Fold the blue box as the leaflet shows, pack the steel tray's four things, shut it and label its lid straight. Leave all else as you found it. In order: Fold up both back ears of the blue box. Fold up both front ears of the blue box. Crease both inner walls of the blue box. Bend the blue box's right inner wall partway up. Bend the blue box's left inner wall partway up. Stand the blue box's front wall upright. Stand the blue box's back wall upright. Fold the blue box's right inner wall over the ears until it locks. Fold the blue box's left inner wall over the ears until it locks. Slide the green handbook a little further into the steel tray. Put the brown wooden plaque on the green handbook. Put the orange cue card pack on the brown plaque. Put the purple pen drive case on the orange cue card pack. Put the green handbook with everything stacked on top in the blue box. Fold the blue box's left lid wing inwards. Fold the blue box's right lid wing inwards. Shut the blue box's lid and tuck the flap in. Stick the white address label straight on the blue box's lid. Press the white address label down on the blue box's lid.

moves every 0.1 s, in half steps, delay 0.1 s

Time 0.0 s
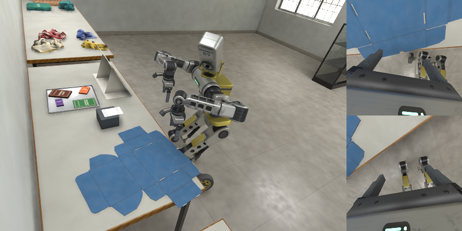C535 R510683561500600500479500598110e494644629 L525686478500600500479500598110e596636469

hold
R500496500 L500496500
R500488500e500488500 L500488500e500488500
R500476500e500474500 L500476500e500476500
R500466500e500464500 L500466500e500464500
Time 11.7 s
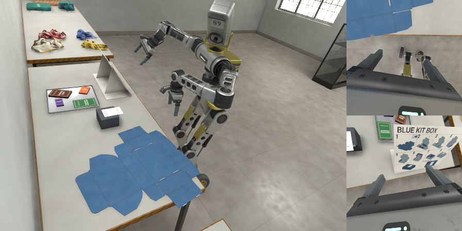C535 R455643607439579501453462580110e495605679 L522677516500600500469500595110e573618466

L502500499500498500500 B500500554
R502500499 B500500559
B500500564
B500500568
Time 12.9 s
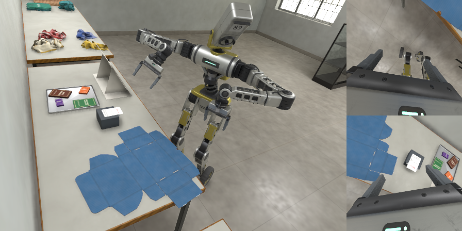C535 R475643523451579464414462535110e463605607 L584677492500600500417500556110e652618482

B500500582
B500500581
B500500579
B500500576
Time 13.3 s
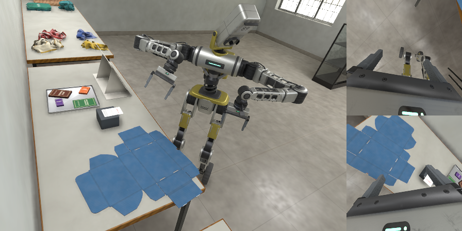C535 R497643497461579453408462512110e464605576 L609677494500600500406499533110e678618502

B500500572
B500500569
B500500565
R498498501 B500500561
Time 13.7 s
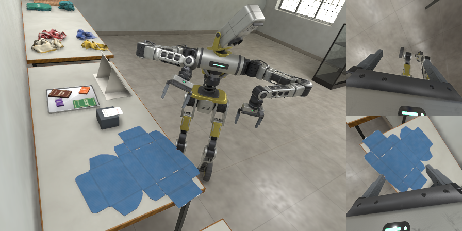C535 R520643480473579446408462492110e472605548 L631677501500600500401499512110e697618524

B500500555
B500500550
B500500544
B500500538
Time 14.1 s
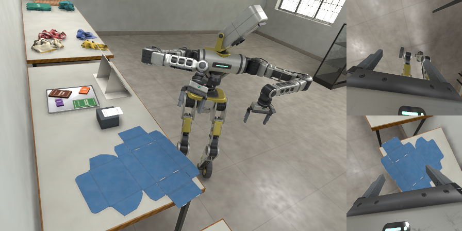C535 R542643469483579442411462475110e483605526 L647677510499600500400499494110e709618548

L499500498 B500500531
R497500500 B500500524
B500500517
R497502500500502500500 B500500510
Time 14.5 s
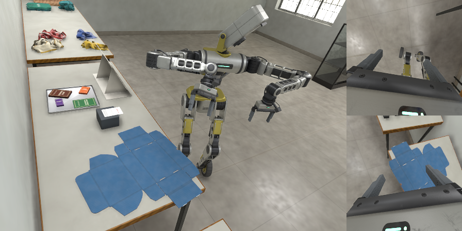C535 R551643466487579440413462468110e489605518 L653677515500600500401500486110e712618557

B501500504
R500500500 B507500501
L499500498 B518500500
B530500500
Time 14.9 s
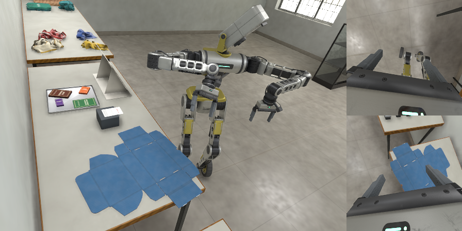C535 R552642464487579440413462469110e490605516 L654676514500600500401500485110e712618557

B540500500
B549500500
B557500500
B562500501
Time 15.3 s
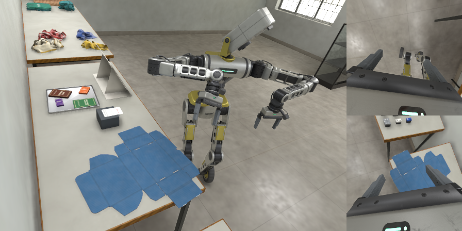C535 R555643442487579440413462469110e493605493 L657676492500600500401500486110e716618534

B564500501
B564500500
B562500500
B558500500
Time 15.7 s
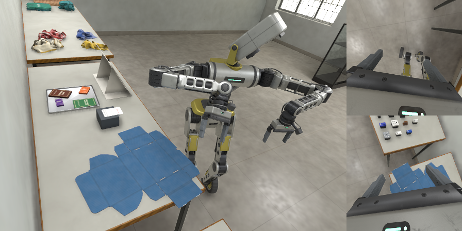C535 R559643417487579440413462468110e496605472 L661677467500600500401500485110e719618513

B552500500
B544500500
B535500500
L500498503499502498500 B524500500
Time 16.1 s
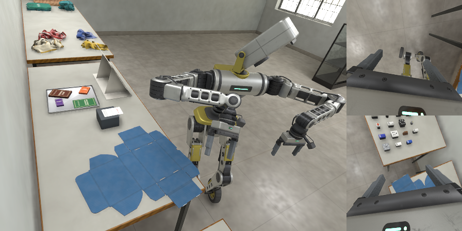C535 R563643394487579441413462468110e500605445 L664677444500600500401500485110e722618486

B512500500
B502500498
B499500491
B500500482
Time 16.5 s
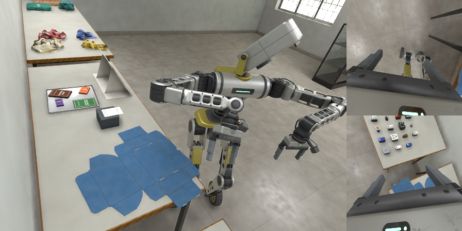C535 R562643391487579440413462469110e500605442 L664676441500600500401500487110e723618483

B501500473
R497502500 L499502498 B502500465
B502500457
L499500498 B503500449
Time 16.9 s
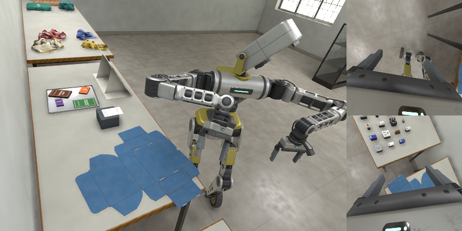C535 R551643395482579442410462477110e494605450 L657677435500600500400500496110e719618473

L499500498 B503500442
R497500500 B503500436
B503500431
B503500427
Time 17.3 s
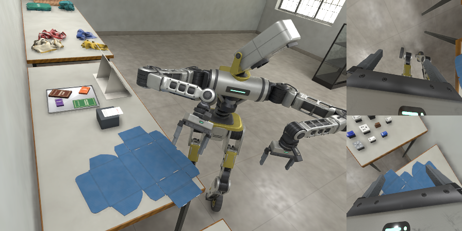C535 R528643405471579446408462494110e484605468 L640677424500600500401500514110e709618452

B503500424
B503499421
L498500501 B503499420
B503500419
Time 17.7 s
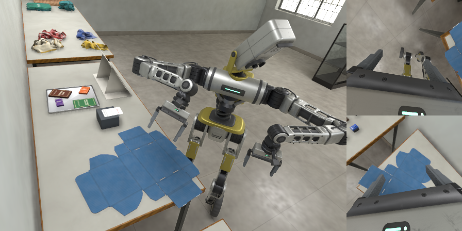C535 R503643423460579454409462516110e475605495 L616677416500600500407500537110e691618427

B503500420
B503500421
B503500424
B503500428
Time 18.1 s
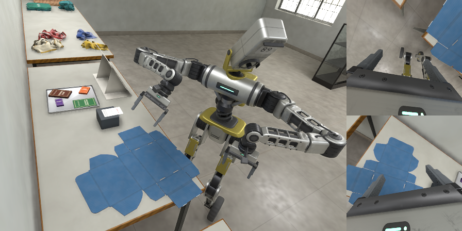C535 R481643451449579467416463540110e473605532 L587677414500600500421500561110e658618402

B502500433
B502500438
B502500444
B502499451
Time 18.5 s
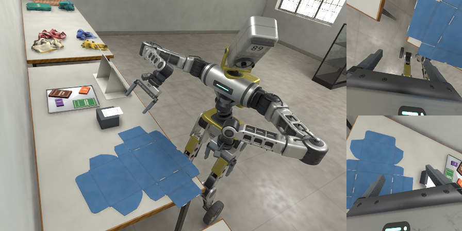C535 R471643472444579476424462554110e476605550 L569677417500600500432500573110e640618393

R502500499 L502500499 B502499458
B502500466
B501501475
R500500497 B500500484
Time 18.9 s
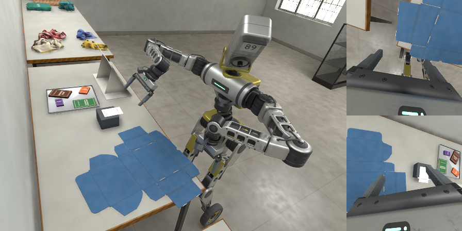C535 R465643488441579484432462563110e482605567 L556677420500600500442500582110e621618388

R500500497 L502500499
hold
hold
hold
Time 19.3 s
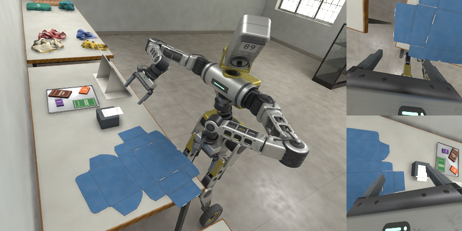C535 R465643489441579484432462563110e483605568 L555677421500600500443500582110e619618388

hold
R487548493500504484500 L471522480501498502500
R474596483504510469478 L442544459501496502478
R465618479504512463500 L429554452503496500500
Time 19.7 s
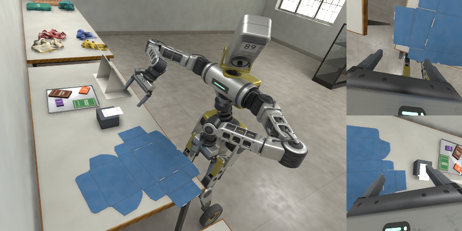C535 R464650488447584486431467565110e482607567 L552680418499600500442499582110e618619388

R467616480501510463460 L429552452503496500460
R471612482501510463478 L432550452502496503478
R471612482503510465474 L430552450501496504474
R470614481503510465500 L430552450501496502500
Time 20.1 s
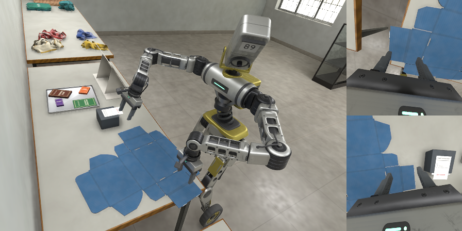C535 R455678483475597493431487571044e480620558 L534693406498600502439497579044e605625389

R468612482501512466460 L432550452501496502460
R469602484502512468460 L434546455502496503460
R472594484502510470486 L441544457502496503486
R481566489501506479500 L458532469500496503500
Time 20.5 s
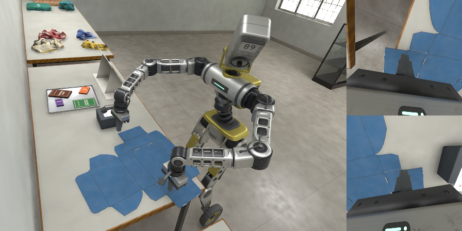C535 R450699479497600496435501576000e481629548 L522702397498600504437495578000e595630392

R492530496 L480514488
hold
hold
hold
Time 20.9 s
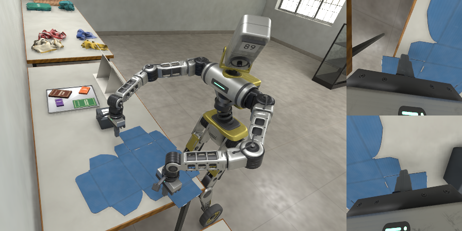C535 R448705478504600496436505577000e482634541 L518705394497600504436495577000e589632395

hold
R499534498 L498534501499500498500
R500568497501502502500 L494568502
R502570496 L494572505499502498500
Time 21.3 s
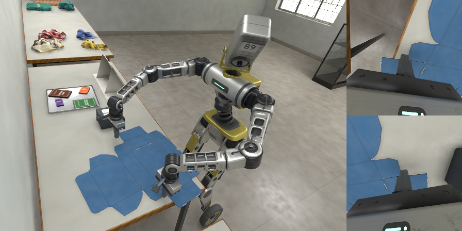C535 R448710478503600496436505577000e483635540 L518710394497600503436496577000e589633395

R502550496501500502500 L495552504
R507526492 L493526508
R513508490 L487508513
R518502501500508500500 L475504510500508500500
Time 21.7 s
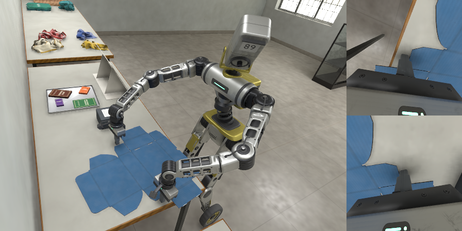C535 R449719477502600497437504577000e485641536 L516719395498600502437497577000e585639398

R520502520500516500500 L464502500500516500500
R523502525499518498500 L456502496501520502500
R523502523499518498500 L459502499502520503500
R517502515 L471502502
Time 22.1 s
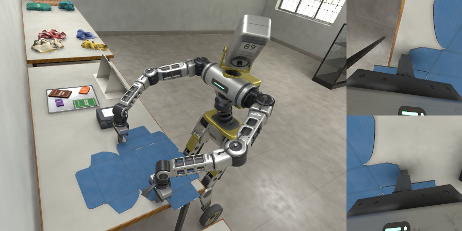C535 R453719481501600497446503584000e484640542 L511719394500600502445498583000e579640402

R508502504499504498500
hold
hold
R505478491498498497500 L490480510505502503500
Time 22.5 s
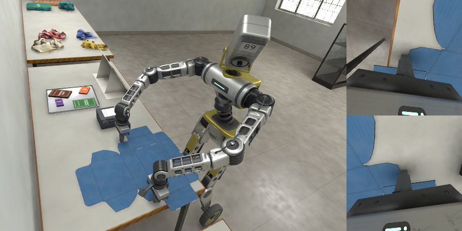C535 R454719483501600497449503586000e483640546 L509719394499600502447498585000e576640404

R508456484496498495500 L490456516507500505500
R513444474493498495500 L487444526507500505500
R519446470491498495500 L482448532507500505500
R523454461491498495500 L477454539509502505500
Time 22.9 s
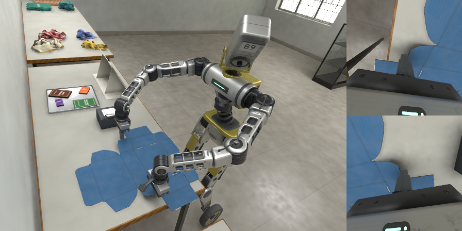C535 R455710481503600495448505585000e482637547 L507710396497600504447495585000e578637402

R527462456492498493500 L473462544509502505500
R530472451489500493500 L470472549512502506500e489486506
R532482450487500493500 L468482553515500509500
R530496451485500491500 L468494553516500510500
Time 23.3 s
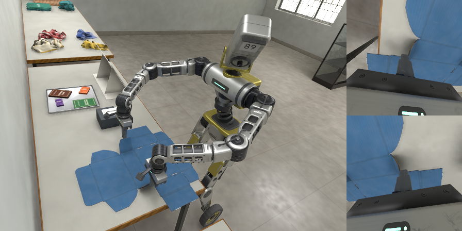C535 R460701472506599488448513585000e482634545 L502701404493599511448487584000e576633402

R532506450484500490500 L470506552515500509500
R530516451487500490500 L470518549515502506500
R527524453487500490500 L472522548516500508500
R527528456485500491500 L473522544515500509500
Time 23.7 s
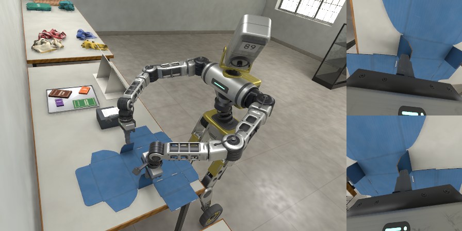C535 R467702462513597478450525583000e483636542 L496703415487597522449475582000e574635404

R525528460487500493500 L475528540512500509500
R521538465492500496500 L479538535508500507500
R516544472 L484544528
R512548480 L488548520
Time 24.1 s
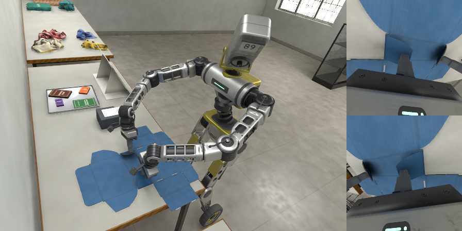C535 R472710454518594471451534580000e485641537 L491710423482594529451466580000e571640408

R509544485 L491546515
R504528492 L496528508
R500504500 L501504502
R493468511 L507470489
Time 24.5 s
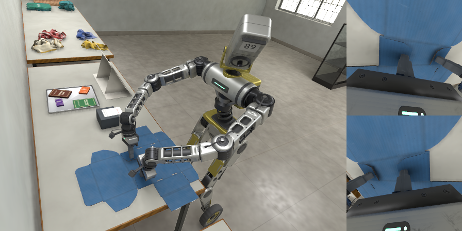C535 R473716451517594471451534580000e488645532 L489716425481594528451466580000e568644413

R487430526 L517432476500500497500
R483414546505500503500 L534414463493500495500
R485426565513498507500e475446553 L552426459487500493500
R492446580519500511500 L568446457484500490500
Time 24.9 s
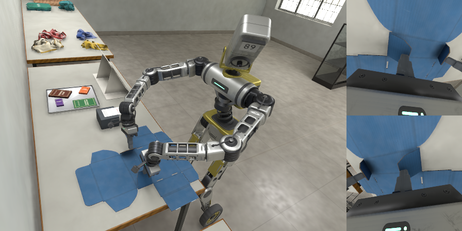C535 R470702459515595474450531581000e484639540 L495702419484595525450470581000e573638406

R504462589519500511500 L580460462483500488500
R522478592517500509500 L591478477483500488500
R538492590513500507500 L596492493487500490500
R550504586511500504500 L599502503489502493500
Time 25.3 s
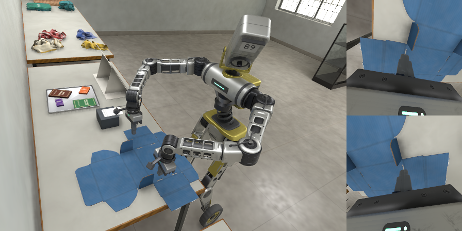C535 R473695478508599486448516584000e481630554 L513695413492599513448485584000e586630396

R554510585510500503500 L600508508493502495500e577486472
R556512583508500504500 L601512512493500495500
R557512582508500504500 L598512514493500495500
R561518577507500502500 L596518518496500495500
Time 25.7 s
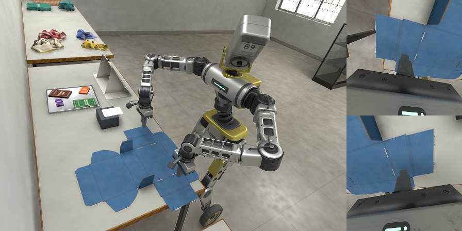C535 R484697497504600492448509585000e482629570 L535697415495600506448492585000e603627390

R563526573504500502500 L594526522498500497500
R565534566 L588534527
R561538559 L579536529499500498500
R540524535 L549524520
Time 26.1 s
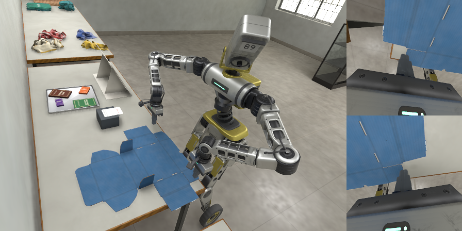C535 R498703512502600495448506585000e487630583 L555703420497600504447494585000e618628388

L518508506
hold
hold
R500500500
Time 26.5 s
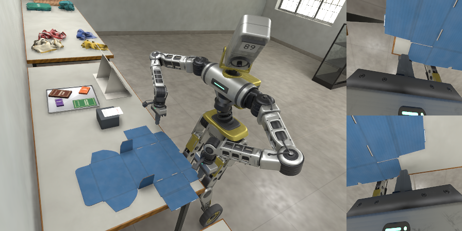C535 R502705515503600495448506585000e489631587 L559705422497600504447495585000e623629388

hold
R500520500503498500500 L498520501
R502554499504498502500e493518478 L499554506499500498500
R502570499e494524477 L499570508498500497500
R502562499 L499562506
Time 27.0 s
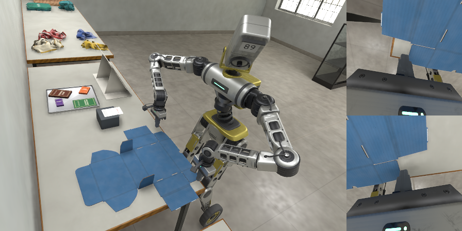C535 R502712515502600497447504585000e488633584 L559712423498600504447496585000e621631389

R505538493 L496538508
R509516488 L493516513
R509502485 L490504513
R507502487500500500500 L493502511
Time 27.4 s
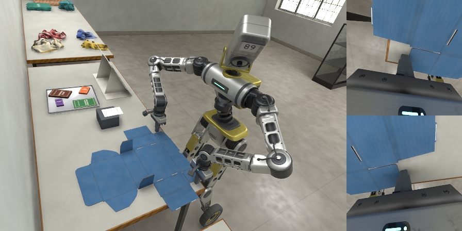C535 R503719514501600497447503585000e487637581 L558719424499600502447497585000e617636390

R505490491499500498500 L493490511e498492497
R507468487495500497500 L493468513505500503500e502482496
R512450480492500496500 L488448520508500507500
R517444474491498495500 L483444526508502507500
